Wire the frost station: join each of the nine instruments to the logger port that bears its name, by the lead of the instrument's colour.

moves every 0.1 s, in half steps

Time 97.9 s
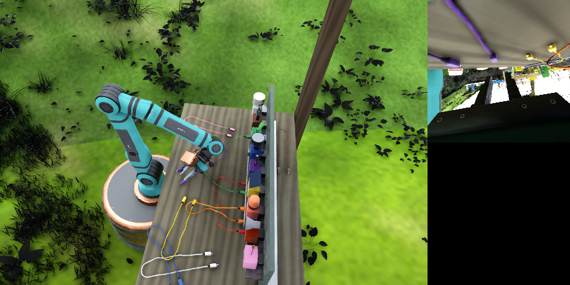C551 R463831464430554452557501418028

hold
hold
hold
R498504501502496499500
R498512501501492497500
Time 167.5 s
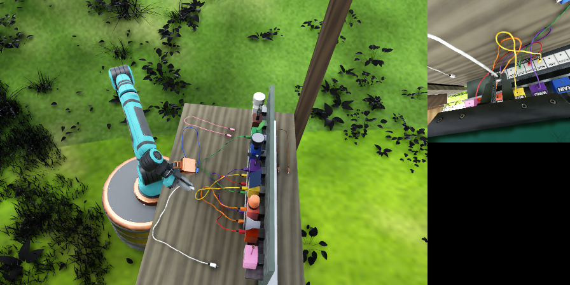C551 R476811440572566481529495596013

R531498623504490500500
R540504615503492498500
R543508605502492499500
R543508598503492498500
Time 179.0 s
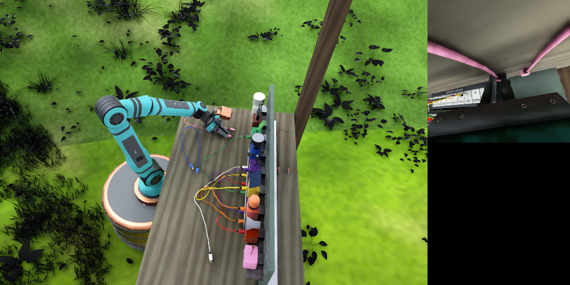C551 R526842546576554464543500590013

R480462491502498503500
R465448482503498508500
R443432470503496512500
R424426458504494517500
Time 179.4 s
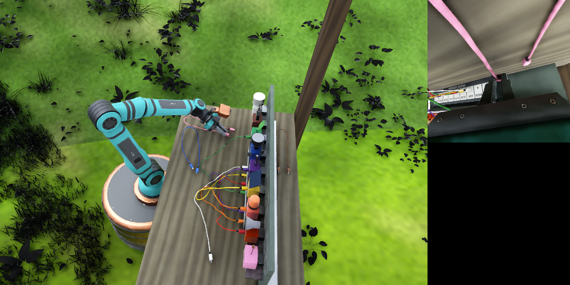C551 R521834544574558465542501591013

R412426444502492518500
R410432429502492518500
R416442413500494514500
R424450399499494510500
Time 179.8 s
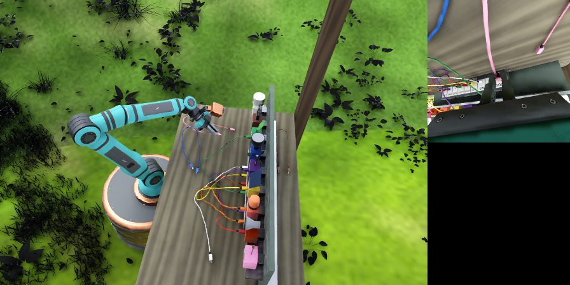C551 R506822532569566469537504593013

R433456391496494505500
R439458389494494502500
R446464397496494500500
R454468409496494500500
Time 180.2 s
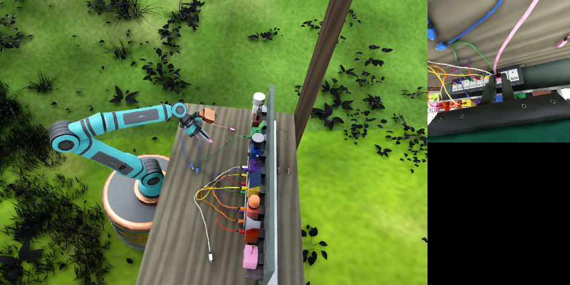C551 R494815513569567471533506594013

R459472417496496500500
R465476427496496500500
R471480433496498500500
R476482440496498500500
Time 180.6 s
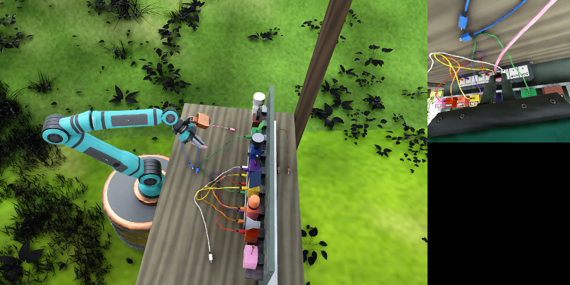C551 R488811500569567472530508595013

R477484441496498500500
R480484442
R484488441498496501500
R488490441
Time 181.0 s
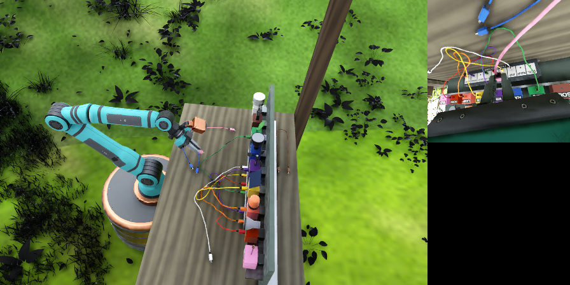C551 R484808489570566472529509595013

R490492443497496502500
R488492441496498500500
R492492439496498500500
R494494435496498500500
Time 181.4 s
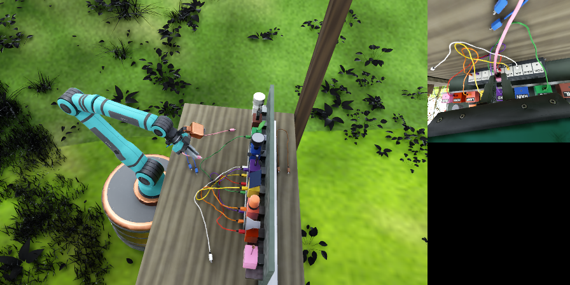C551 R482807479570566473527511596013

R497496433
R496496431497496502500
R496494427
R494494421496496500500
